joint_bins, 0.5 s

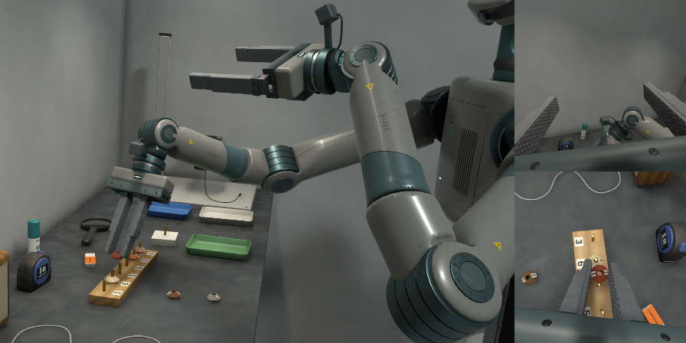R joints 62 7 -41 63 -123 82 -29, 805 11 79, 23 47 -85, 90 -43 1, 25. L joints 61 46 -28 136 47 -64 -122, 626 148 469, 82 -57 -7, -52 -79 32, 128. Torso joints 672. Camera 633 1134 523, -8 -97 -22, -99 6 9

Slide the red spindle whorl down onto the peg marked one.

125 130 127 128 129 125 126 44 128 128 128 128 128 128 128 255 128
